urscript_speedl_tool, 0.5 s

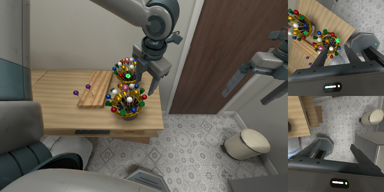R 395 314 273, 0 100 0, 96 0 -28, 128. L 2 310 334, -13 97 21, 64 25 -73, 70. Base. Camera 640, 0 75 67, 100 0 0

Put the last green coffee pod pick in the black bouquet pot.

speedl(in_tool([0.000, 0.001, 0.000, 0.00, 0.00, 0.00]), a=5) # right
rq_move(0) # right
speedl(in_tool([0.001, -0.002, -0.008, -0.01, -0.01, 0.00]), a=5) # left
rq_move(115) # left
set_base([0.000, 0.000, 0.000])
